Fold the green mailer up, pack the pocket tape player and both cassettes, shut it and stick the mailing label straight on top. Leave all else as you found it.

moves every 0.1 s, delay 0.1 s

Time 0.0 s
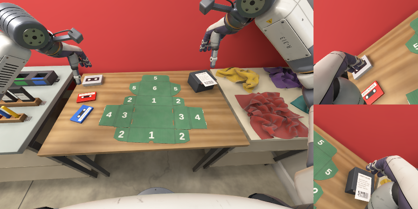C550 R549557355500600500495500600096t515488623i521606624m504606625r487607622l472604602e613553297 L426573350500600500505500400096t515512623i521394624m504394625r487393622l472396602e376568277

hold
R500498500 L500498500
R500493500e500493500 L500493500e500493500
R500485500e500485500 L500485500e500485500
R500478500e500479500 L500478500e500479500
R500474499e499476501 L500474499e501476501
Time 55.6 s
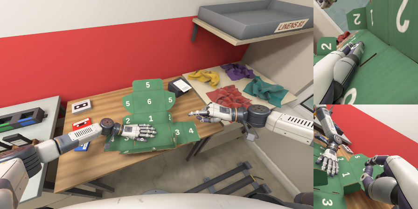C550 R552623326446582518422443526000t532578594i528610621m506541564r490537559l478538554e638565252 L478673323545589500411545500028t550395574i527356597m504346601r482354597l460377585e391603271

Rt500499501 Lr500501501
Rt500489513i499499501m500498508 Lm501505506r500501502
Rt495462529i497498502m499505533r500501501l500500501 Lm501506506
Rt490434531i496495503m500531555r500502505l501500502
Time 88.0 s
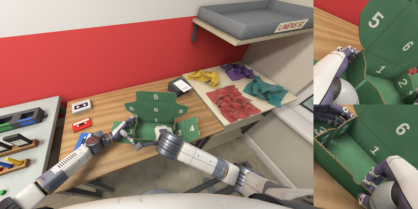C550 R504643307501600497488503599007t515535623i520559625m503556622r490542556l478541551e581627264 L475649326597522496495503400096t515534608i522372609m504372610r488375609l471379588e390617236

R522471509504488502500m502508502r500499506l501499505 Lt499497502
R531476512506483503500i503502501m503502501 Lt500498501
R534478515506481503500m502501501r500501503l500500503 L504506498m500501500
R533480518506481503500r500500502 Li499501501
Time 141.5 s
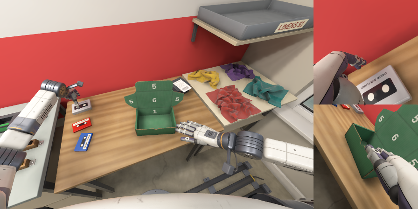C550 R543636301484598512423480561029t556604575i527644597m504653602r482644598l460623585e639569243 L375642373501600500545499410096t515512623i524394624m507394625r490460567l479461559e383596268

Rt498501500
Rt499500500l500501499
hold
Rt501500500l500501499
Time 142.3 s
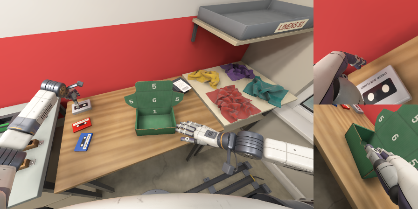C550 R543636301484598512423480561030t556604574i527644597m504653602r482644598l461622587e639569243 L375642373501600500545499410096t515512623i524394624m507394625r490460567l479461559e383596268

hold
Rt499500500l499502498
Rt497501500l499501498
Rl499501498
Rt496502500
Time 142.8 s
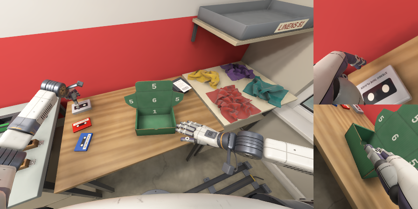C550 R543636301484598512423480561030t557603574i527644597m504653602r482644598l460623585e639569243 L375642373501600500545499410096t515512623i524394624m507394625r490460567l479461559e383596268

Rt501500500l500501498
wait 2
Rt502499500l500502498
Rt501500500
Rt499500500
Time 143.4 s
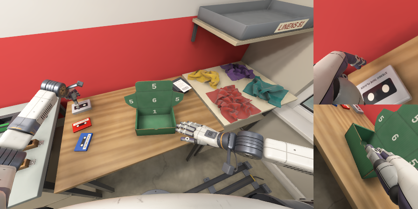C550 R543636301484598512423480561029t556604574i527644597m504653602r482644598l460621587e639569243 L375642373501600500545499410096t515512623i524394624m507394625r490460567l479461559e383596268

Rt499500500l499502498
Rt498501500
Rt500501500
Rt499501500l500501498
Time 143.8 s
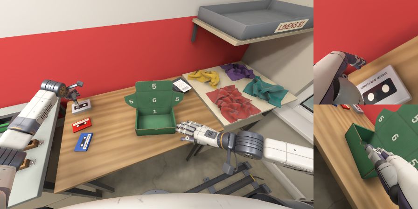C550 R543636301484598512423480561030t556604574i527644597m504653602r482644598l460623585e639569243 L375642373501600500545499410096t515512623i524394624m507394625r490460567l479461559e383596268

Rt499500500
Rt499500500
Rt497501500l500501499
Rt499500500
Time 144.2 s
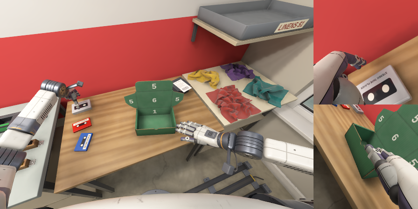C550 R543636301484598512423480561030t556604574i527644597m504653602r482644598l460622586e639569243 L375642373501600500545499410096t515512623i524394624m507394625r490460567l479461559e383596268

Rl500502498
Rt503499500l500502498
Rt501500500
hold
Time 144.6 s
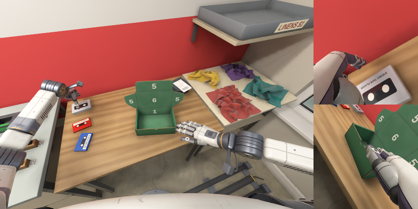C550 R543636301484598512423480561029t555604574i527644597m504653602r482644598l460624585e639569243 L375642373501600500545499410096t515512623i524394624m507394625r490460567l479461559e383596268

hold
Rl500499501
Rt501500500
L500504500
L500517500
L500531500
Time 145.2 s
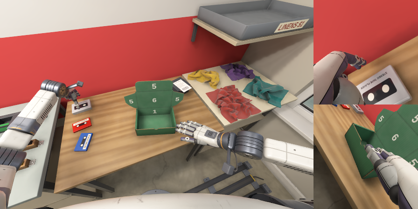C550 R543636301484598512423480561030t557604574i527644597m504653602r482644598l460623585e639569243 L375642373501600500545499411096t515512623i524394624m507394625r490460567l479461559e383596268

Rt499501500 L500534500
L499527500
L500516500
hold
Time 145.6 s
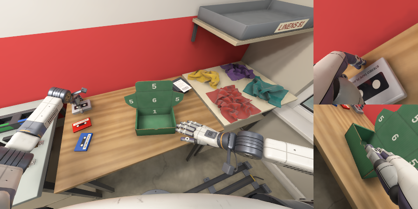C550 R543636301484598512423480561029t556604574i527644597m504653602r482644598l460623585e639569243 L376654373501600500545499410096t515512623i524394624m507394625r490460567l479461559e386600268

hold
hold
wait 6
Lt500495501i500504501m500503500
Lt500490501i500508501m500505500
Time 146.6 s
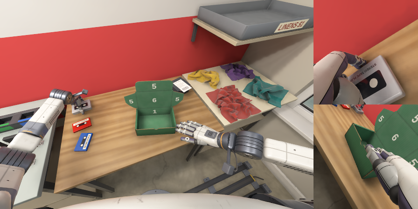C550 R543636301484598512423480561029t556604574i527644597m504653602r482644598l460623585e639569243 L375655373501600500545499410096t515512623i524394624m507394625r490460567l479461559e387600269

Lm500505500
Lt500493500i500506500m500506500
Lt500493500i500505500m500506500
Lt500493500i500506500m500505500
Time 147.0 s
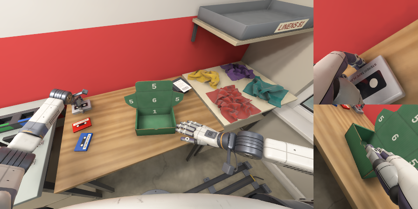C550 R543636301484598512423480561029t556604574i527644597m504653602r482644598l460623585e639569243 L375655373501600500545499410085t515502624i524403625m507400625r490460567l479461559e387600269

Lt500498500i500501500m500505500
Lt500496501i500502501m500501501
Lt500488501i499507501m500505500r500500498l500500499
Lt501478500i499512501m500509500r500500497l500500497
Lt501474499i499514501m500512499
Lr500500497
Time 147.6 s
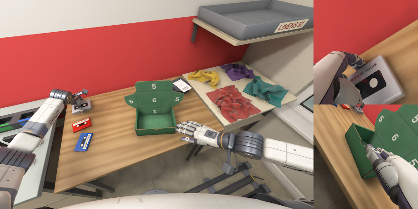C550 R543636301484598512423480561029t556604574i527644597m504653602r482644598l460623585e639569243 L375655373501600500545499411080t515499624i524404625m507404625r490460565l479460558e387600269

Lr500500497l501499498
Ll501499498
Lr500500497l501499498
Lr500500497l500500498
hold
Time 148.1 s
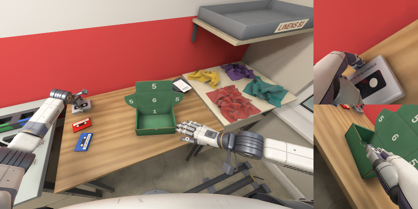C550 R543636301484598512423480561029t556604574i527644597m504653602r482644598l460623585e639569243 L375655373501600500545499411079t515499624i524404625m507404625r490460561l479459555e387600269

Lm499511500r500499497l500500498
hold
L500490500
L500475500r500499499l500499499
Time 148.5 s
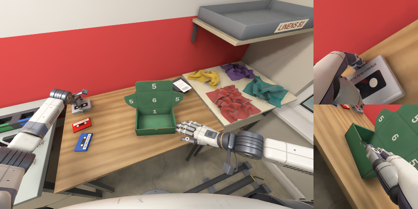C550 R543636301484598512423480561029t556604574i527644597m504653602r482644598l460623585e639569243 L375655373501600500545499410079t515499624i524404625m506404625r490460558l479459552e387600269

L503463498501502500500
L509461494500505500500e485487492
L517471488500511500500r500499499
L525482484500516500500
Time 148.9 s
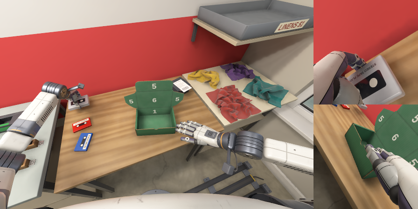C550 R543636301484598512423480561029t556604574i527644597m504653602r482644598l460623585e639569243 L378641372501600500540500408079t515499624i524404625m506404625r490459557l478458551e383596267

L531492480500518500500
L532495480500519500500r499499499
L532496479500520500500
L531496480500520499500
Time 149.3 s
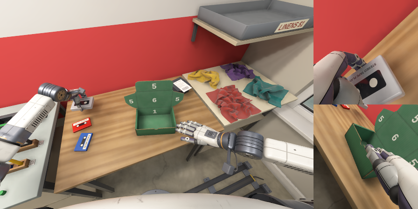C550 R543635301484598512423480561029t556604574i527644597m504653602r482644598l460623585e639569243 L390638364500600500515500401079t515499624i524404625m506404625r490458556l478458551e377595259

L532496480499519499500
L531496480499519500500
L532496479500519500500
L531495479500519499500
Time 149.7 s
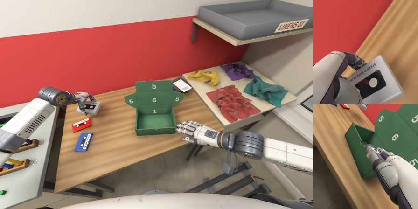C550 R543635301484598512423480561029t556604574i527644597m504653602r482644598l460623585e639569243 L403637355500600499487499401079t515499624i524404625m506404625r489458556l478458551e374593254

L532496479500520499500
L531496480500520500500
L532496480500519500500
L532496480499519499500
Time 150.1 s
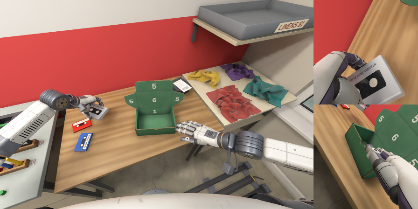C550 R543635301484598512423480561029t556604574i527644597m504653602r482644598l460623585e639569243 L416635347500600500460500408079t515499624i524404625m506404625r489458556l478458551e372591250

L532496480499519499500
L532496481500519500500
L534496482500519500500
L536496485500519500500
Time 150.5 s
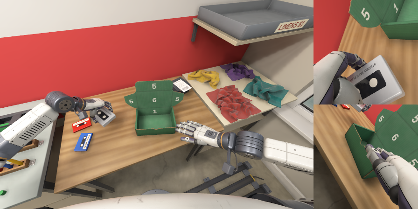C550 R543635301484598512423480561029t556604574i527644597m504653602r482644598l460623585e639569243 L429634339500600500437499422079t515499624i524404625m506404625r489458556l478458551e372591250

L540496489500519499500
L543497492500520499500
L546498496499519500500
L550499500499519500500
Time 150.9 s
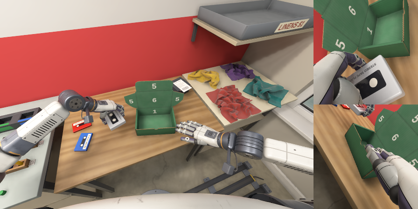C550 R543635301484598512423480561029t556604574i527644597m504653602r482644598l460623585e639569243 L446633334500600500418500443079t515499624i524404625m506404625r489458556l478458551e376595256

L552499505500519500500
L554499508500519500500
L555499509500518500500
L556500509500518500500
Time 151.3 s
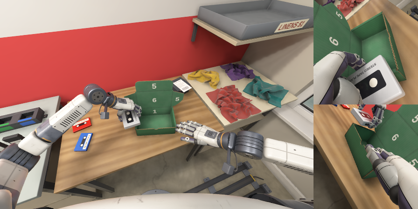C550 R543635301484598512423480561029t556604574i527644597m504653602r482644598l460623585e639569243 L468632336499600499406499467079t515498624i524404625m506404625r489458556l478458551e389600271

L554500509500517499500
L551500509500515499500
L544500508501510500500
L537501507501505500500
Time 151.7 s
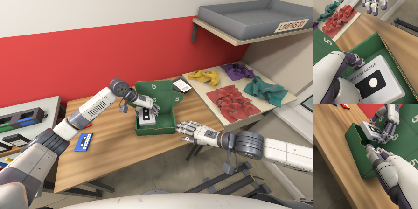C550 R543635301484598512423480561029t556604574i527644597m504653602r482644598l460623585e639569243 L490633340500600499401500490079t515498624i524404625m506404625r489458556l478458551e406602285

L523501504
L510500502
hold
hold
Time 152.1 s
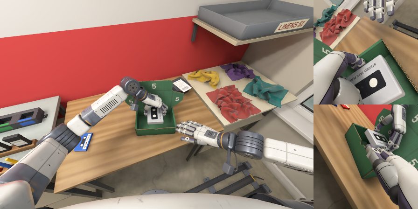C550 R543635301484598512423480561029t556604574i527644597m504653602r482644598l460623585e639569243 L498633341499600499400499492079t515498624i524404625m506404625r489458556l478458551e415602290

hold
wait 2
L500499499
hold
L499500499
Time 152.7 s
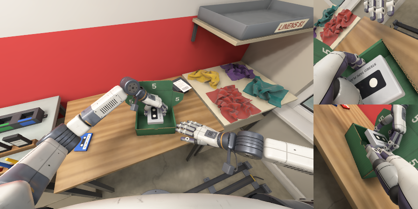C550 R543635301484598512423480561029t556604574i527644597m504653602r482644598l460623585e639569243 L498633341500600500400500492079t515498624i524404625m506404625r489458556l478458551e415602290

hold
hold
hold
L501511500500499500500
L501524500
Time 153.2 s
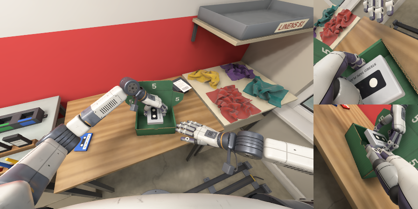C550 R543635301484598512423480561029t556604574i527644597m504653602r482644598l460623585e639569243 L498633341500600500400500492079t515498624i524404625m506404625r489458556l478458551e415603290

L501531500500499500500
L500530500t500476499m501512500
L500528500
L500526499
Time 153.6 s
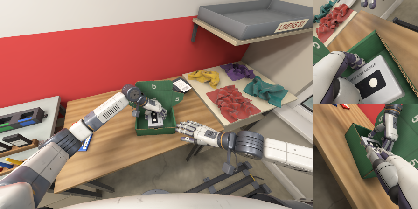C550 R543635301484598512423480561029t556604574i527644597m504653602r482644598l460623585e639569243 L498645341500600499400500491079t515499624i524404625m506404625r489458556l478458551e416606287

L501521500
L500516500
L500508500
hold
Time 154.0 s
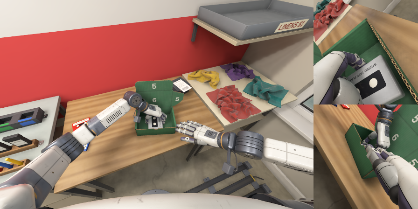C550 R543635301484598512423480561029t556604574i527644597m504653602r482644598l460623585e639569243 L498654341500600499400500491079t514498624i524404625m507404625r489458556l478458551e417609284

hold
L500500500t501482500i499510501m499509500
Lt500494500i500503500m500503500
Lt500501500i500499500m500499500
Lt500503500i500497500m500497500
Lt500505500i500497501m500495500
Lt501512499i500491499m500490500r500500503l500501502
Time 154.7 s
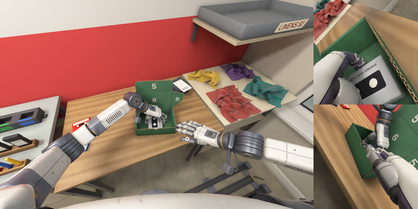C550 R543635301484598512423480561029t556604574i527644597m504653602r482644598l460623585e639569243 L498655341500600500400500491083t514501624i524402625m507402625r489458556l478458551e417610284

Lt501510499i500494499m500493500r500501504l501502505
Lt501506499m499497500r500502507l500501504
Lr500501504
Lr500499503l501502503
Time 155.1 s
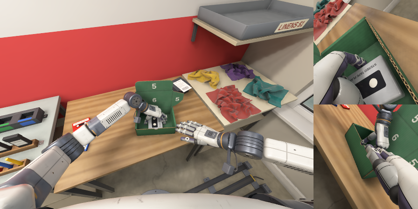C550 R543635301484598512423480561029t556604574i527644597m504653602r482644598l460623585e639569243 L498654341500600500400500491096t514512623i524395624m507394625r490459560l478460555e417610284

Lt500499500m500501500r500500502l501502503
Ll501501503
Lr500500502
Lr500500502
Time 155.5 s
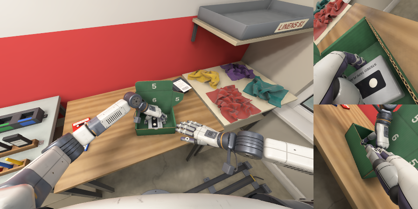C550 R543635301484598512423480561029t556604574i527644597m504653602r482644598l460623585e639569243 L498655341500600500400500490096t515510623i524395624m506395625r490459565l479461559e417610284

hold
Lr500501501l500500501
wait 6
L500497500
L500481500
L500463500e493486510
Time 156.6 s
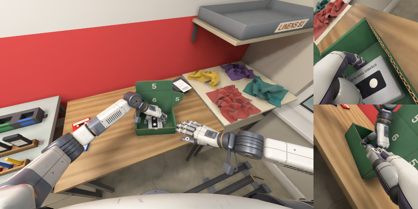C550 R543635301484598512423480561029t556604574i527644597m504653602r482644598l460623585e639569243 L498653341500600500400500491096t514510623i524395624m506395625r490460566l478461560e417609284

L500454500
L498454499
L486460498
L471469496
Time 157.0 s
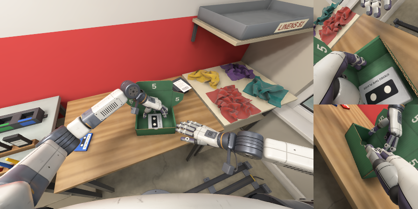C550 R543636301484598512423480561029t556604574i527644597m504653602r482644598l460623585e639569243 L497635341500600500400500491096t514510623i524395624m506395625r490460566l478461560e414604288

L456482493
L447495490
L443502489
L442502490
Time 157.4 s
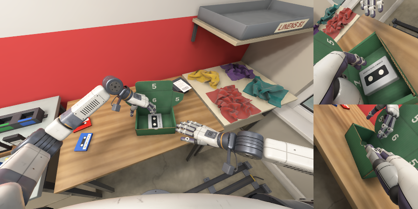C550 R543636301484598512423480561029t556604574i527644597m504653602r482644598l460623585e639569243 L479629338500600500400500490096t514510623i524395624m506395625r490460566l478461560e402600284

L443502490
L443503490
L444504488
L444505486
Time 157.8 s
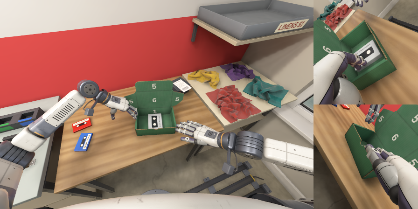C550 R543636301484598512423480561029t556604574i527644597m504653602r482644598l460623585e639569243 L455630334500600500400500490096t514510623i524395624m506395625r490460566l478461560e386597271

L446507483499501500500
L446509481
L447512479500502501500
L449514477500502501500
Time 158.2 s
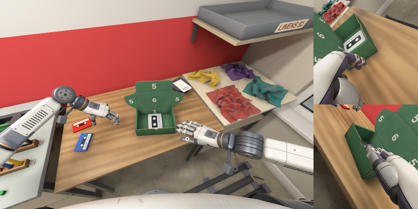C550 R543636301484598512423480561029t556604574i527644597m504653602r482644598l460623585e639569243 L433633326500600499400500491096t514510623i524395624m506395625r490460566l478461560e374591257

L450515475500502500500
L451515475499502500500
L450516475499503500500
L453515477e488476478
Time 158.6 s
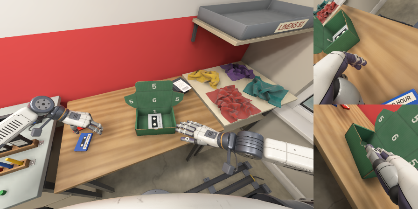C550 R543636301484598512423480561029t556604574i527644597m504653602r482644598l460623585e639569243 L412639316500600499400500495096t514510623i524395624m506395625r490460566l478461560e366583243

L470509485500501500500
hold
hold
L501500501
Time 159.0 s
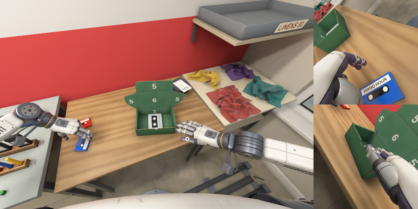C550 R543636301484598512423480561029t556604574i527644597m504653602r482644598l460623585e639569243 L402643311500600500400500496096t514511623i524395624m506395625r490460566l478461560e363576237

hold
hold
hold
hold
hold
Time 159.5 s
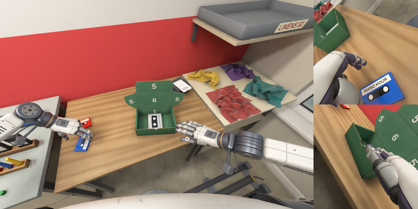C550 R543636301484598512423480561029t556604574i527644597m504653602r482644598l460623585e639569243 L402643311500600499400500496096t514511623i524395624m506395625r490460566l478461560e363577237

hold
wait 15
L500516500500501500500t501493501i500506501m500504500
L500530501t501492501i500509501m500505500
L500535501
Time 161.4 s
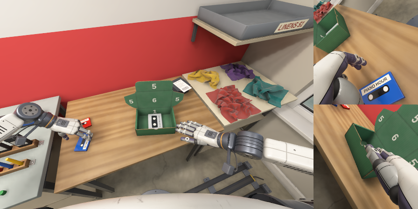C550 R543636301484598512423480561029t556604574i527644597m504653602r482644598l460623585e639569243 L401644311500600499400500497096t515509623i524396625m506396625r490460566l478461560e363578237

L499528501m500505500
L500517499t500498501m500501500
Lt499500500m500504500
L500502499
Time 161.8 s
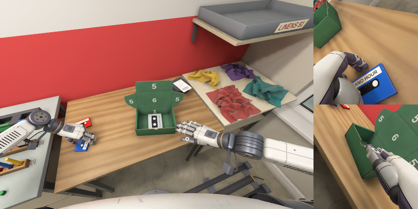C550 R543636301484598512423480561029t556604574i527644597m504653602r482644598l460623585e639569243 L402656312500600499400500497084t516502624i524404625m506402625r490460566l478461560e366584239

hold
L499502500m501503500
Lt500494500i500505500m500506500
hold
Lt500494500i500505500
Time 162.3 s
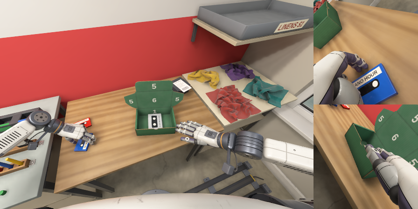C550 R543636301484598512423480561029t556604574i527644597m504653602r482644598l460623585e639569243 L402656312501600500400501497080t515500624i524407625m506404625r490460566l478461560e366584239

Lt500494500i500505500m500506501
Lt500494500i500505500m500506501
Lt500494500i500505500
Lt500494500i500505500
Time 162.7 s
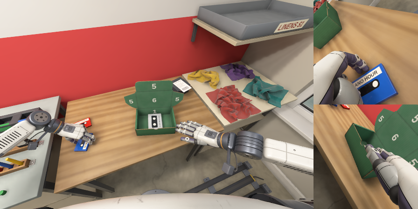C550 R543636301484598512423480561029t556604574i527644597m504653602r482644598l460623585e639569243 L402656312501600500400501497069t515494624i524413625m506407625r490460566l478461560e366584239

Lt500494500i500505500m500505500
Li500505500m500505500
Lt500499500i500501500m500501500
Lt501493500i499503500m500501500r500500499l501499499
Lt501487500i499506500m500504500r500500497l501500497
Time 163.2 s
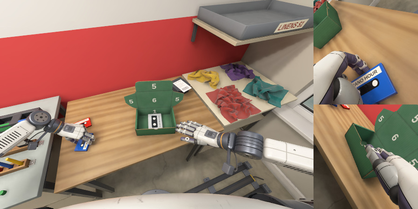C550 R543636301484598512423480561029t556604574i527644597m504653602r482644598l460623585e639569243 L402656312500600500400500497064t514492624i524416625m506410625r490460566l478461560e366584239

Lt501484499i499508500m500506500
Lr500500497l501500497
Lt501485499i499511499m500504500r500500497l501499497
Lt502485499i499512499
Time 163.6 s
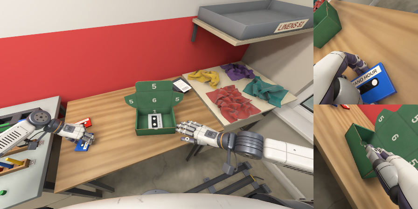C550 R543636301484598512423480561029t556604574i527644597m504653602r482644598l460623585e639569243 L401656312500600500400500497060t514489624i524415625m506413625r490460563l479461556e366584239

Lr500500497l500500498
Lr500499497l500500498
hold
Lr500499497l500499498
L500494499
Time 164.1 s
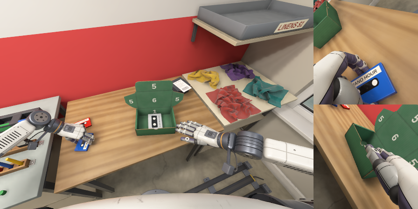C550 R543636301484598512423480561029t556604574i527644597m504653602r482644598l460623585e639569243 L401656312500600500400500497059t514489624i524415625m506413625r490459559l479460553e366584239

L500480499
L502466502r500499499l500499499
L508461505
L520467511
